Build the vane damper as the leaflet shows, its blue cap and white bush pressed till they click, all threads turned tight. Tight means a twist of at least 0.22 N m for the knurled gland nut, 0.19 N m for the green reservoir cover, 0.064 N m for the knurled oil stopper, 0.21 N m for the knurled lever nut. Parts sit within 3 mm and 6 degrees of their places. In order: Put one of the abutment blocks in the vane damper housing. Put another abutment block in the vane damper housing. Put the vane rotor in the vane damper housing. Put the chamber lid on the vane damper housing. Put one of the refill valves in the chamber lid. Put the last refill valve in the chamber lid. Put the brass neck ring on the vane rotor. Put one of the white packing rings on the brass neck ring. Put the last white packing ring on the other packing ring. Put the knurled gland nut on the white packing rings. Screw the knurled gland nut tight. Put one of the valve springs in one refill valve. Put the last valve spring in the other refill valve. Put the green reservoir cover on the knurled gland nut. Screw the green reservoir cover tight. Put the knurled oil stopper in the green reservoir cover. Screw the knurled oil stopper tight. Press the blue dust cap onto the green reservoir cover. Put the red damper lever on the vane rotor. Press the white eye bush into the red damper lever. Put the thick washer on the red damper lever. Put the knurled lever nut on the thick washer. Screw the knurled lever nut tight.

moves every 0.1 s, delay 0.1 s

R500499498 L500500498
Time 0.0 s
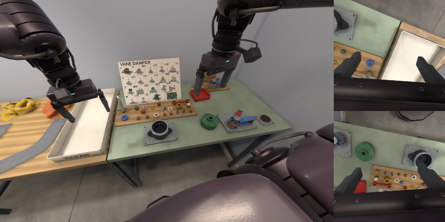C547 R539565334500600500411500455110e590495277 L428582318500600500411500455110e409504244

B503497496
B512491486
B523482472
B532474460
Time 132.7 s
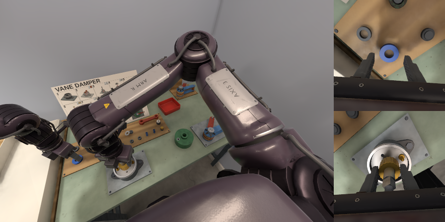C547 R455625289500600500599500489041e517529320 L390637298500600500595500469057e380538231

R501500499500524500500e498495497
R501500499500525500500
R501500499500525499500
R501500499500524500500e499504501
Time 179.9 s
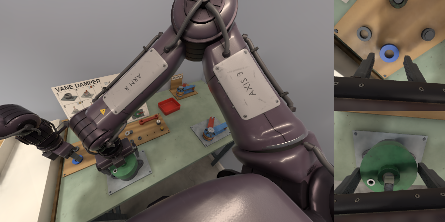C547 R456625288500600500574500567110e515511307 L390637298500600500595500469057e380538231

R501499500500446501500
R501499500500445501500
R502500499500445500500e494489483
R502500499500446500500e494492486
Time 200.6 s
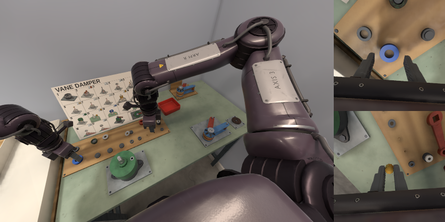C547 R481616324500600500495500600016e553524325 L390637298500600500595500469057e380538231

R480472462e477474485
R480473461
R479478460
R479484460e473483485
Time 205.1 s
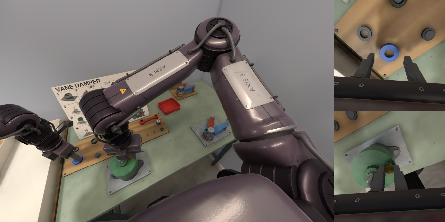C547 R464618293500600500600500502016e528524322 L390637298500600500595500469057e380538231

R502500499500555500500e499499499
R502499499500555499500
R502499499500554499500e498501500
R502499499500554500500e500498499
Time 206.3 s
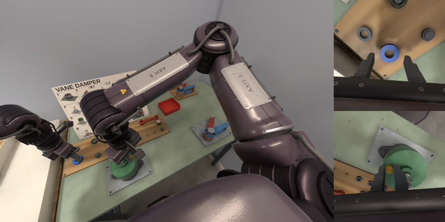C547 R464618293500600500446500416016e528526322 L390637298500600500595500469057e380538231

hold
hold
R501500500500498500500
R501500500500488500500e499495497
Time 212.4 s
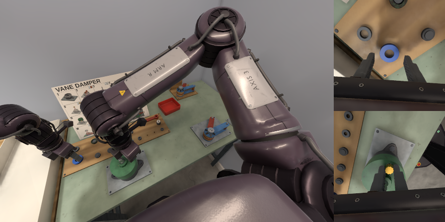C547 R464618293500600500573500431016e527521320 L390637298500600500595500469057e380538231

R502500499500557500500e499504502
R502500499500557500500e499500500
R502500499500555500500
R502500499500545500500e500508503
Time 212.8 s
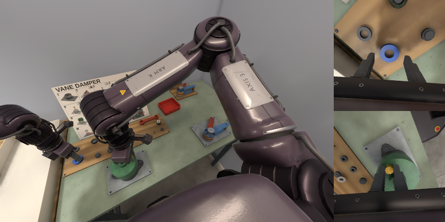C547 R464618293500600500494500400016e527524322 L390637298500600500595500469057e380538231

R502500499500532500510
R502500499500517500509
hold
hold
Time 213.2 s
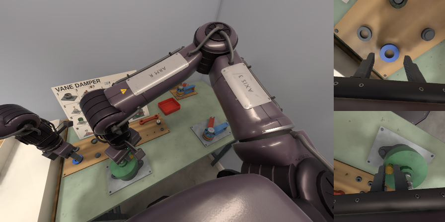C547 R464618293500600500446500416016e528526323 L390637298500600500595500469057e380538231

hold
R501500499500500500500
R501500499500498500500
R501499499500488500500
R501499499500475500500
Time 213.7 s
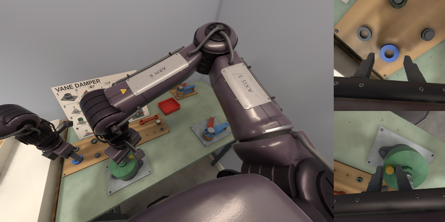C547 R464618293500600500447500415024e528526323 L390637298500600500595500469057e380538231

R501499499500460500500e499490495
R501499500500448500500
R501499500500444500500
R501499499500443500500e499487493
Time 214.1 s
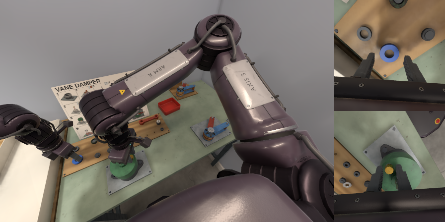C547 R464618293501600500501500400025e527522321 L390637298500600500595500470057e380538231

R502499500500443501500
R502499499499443500500e499487492
R501500499500443500500
R501499500500443501500e497487490
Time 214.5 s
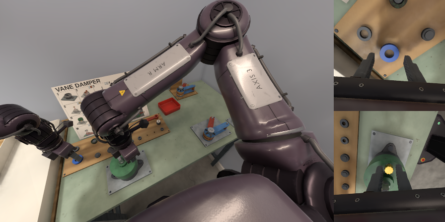C547 R464618293501600500578499437025e527517317 L390637298500600500595500469057e380538231

R501499499500443500500
R501499499500443500500
R502500500500443501500e498488489
R502499500499443501500
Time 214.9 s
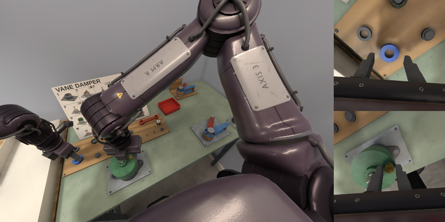C547 R464618293501600500598499519025e526511313 L390637298500600500595500469057e380538231

R501499499500443500500
R501500499500443500500e495488486
R501500499500443500500
R501499500500444501500
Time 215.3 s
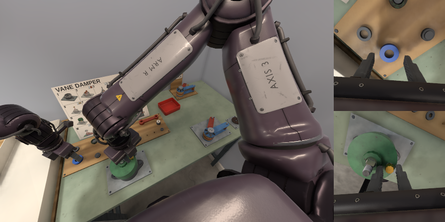C547 R464618293500600500548500588025e525505307 L390637298500600500595500469057e380538231

R502499500500443501500e497489486
R502499500500443500500
R501499499500443500500
R501499499499443500500e494490483
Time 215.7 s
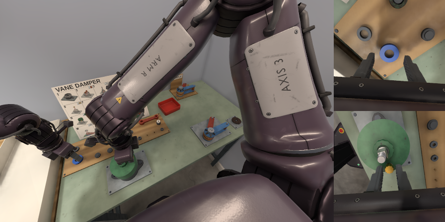C547 R464618293500600500464500593025e524500301 L390637298500600500595500469057e380538231

R502500499499444500500
R501500500500443500500
R501500500500443501500e496497493
R502499500500445501500
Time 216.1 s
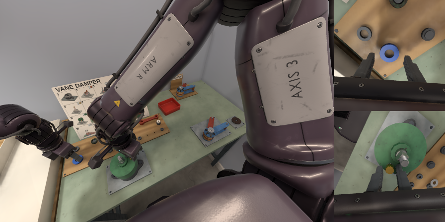C547 R464618293500600500405500532025e522495293 L390637298500600500595500469057e380538231

R502499499500456500500
R501499499500468500475
R501500499500483500500
R502500500500495500500
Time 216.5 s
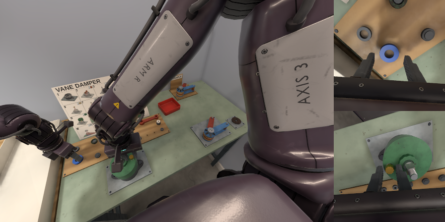C547 R464618293500600500406500465025e521494289 L390637299500600500595500469057e380538231

hold
hold
hold
hold
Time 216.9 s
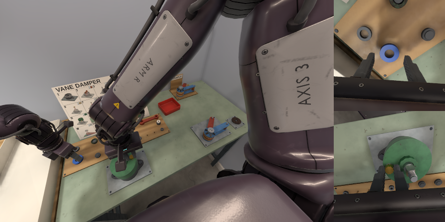C547 R464618293500600500408500460016e521494289 L390637299500600500595500469057e380538231

hold
R502499499500512500500
R502499499500526500500
R502499500500540500500
R502499500500551500500
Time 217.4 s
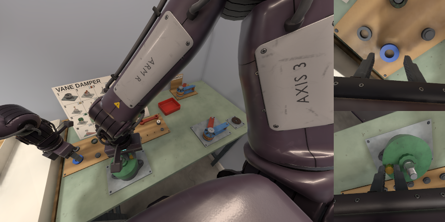C547 R464618293500600500402500479016e522494291 L390637299500600500595500469057e381538231

R502499500500556500500
R502499500500557500500
R502499500500557500500e502511515
R502499500500557500500
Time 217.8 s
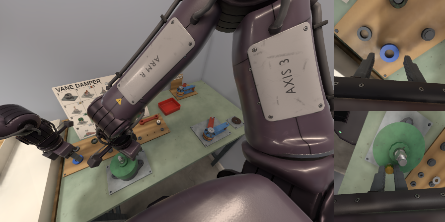C547 R464618293500600500418500557016e524499300 L390637299500600500595500469057e381538231

R502499500500557499500
R502499499500557499500
R502499499500557500500e501513513
R502499499500557500500
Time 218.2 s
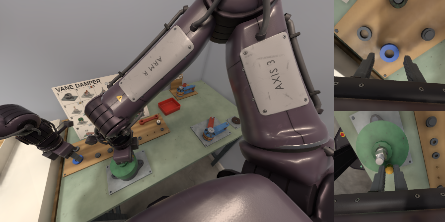C547 R464618293500600500492500600016e526504306 L390637298500600500595500469057e381538231

R502499499500557500500
R502499499500557500500e500513512
R502500499500557499500
R502500499500557499500
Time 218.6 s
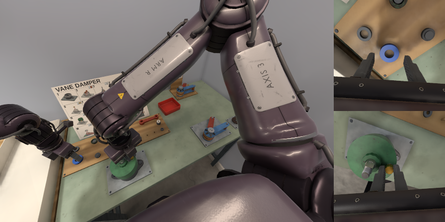C547 R464618293500600500571500570016e527509312 L390637298500600500595500469057e380538231

R502500499500557500500e501514510
R502500499500557500500
R502500499500557500500
R502500499500557499500e499513508
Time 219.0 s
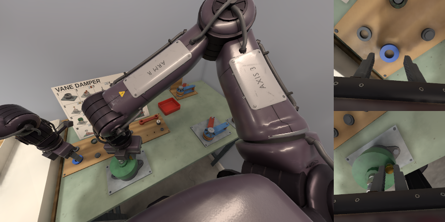C547 R464618293500600500600500490016e527515317 L390637298500600500595500469057e380538231

R502500499500557499500
R502500499500557500500
R502500499500557500500e500512507
R502500499500557500500
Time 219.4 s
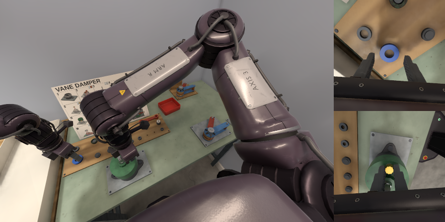C547 R464618293500600500556500417015e528522321 L390637298500600500595500469057e380538231

R501500499500557500500e499502501
R501500499500555500500e499499499
R501500499500545500500
R501500499500532500510
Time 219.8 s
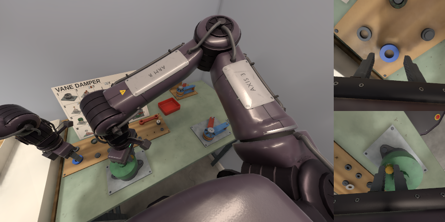C547 R464618293500600500474500404015e527523321 L390637298500600500595500469057e380538231

R502500499500517500509
hold
R501500499500501500500
R501500499500498500500
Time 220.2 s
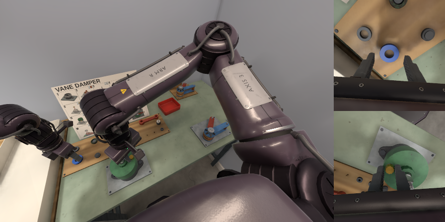C547 R464618293500600500446500416024e528525322 L390637298500600500595500469057e380538231

R501500499500487500500
R501499499500475500500e499493497
R501499499500460500500
R502499499500448500500e498488493
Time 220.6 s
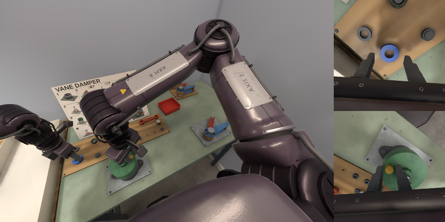C547 R464618293500600500463500407024e528524322 L390637298500600500595500469057e380538231

R502499500500444500500
R501499500500443500500e498487492
R501500499500443500500
R502500499500443500500e498487491
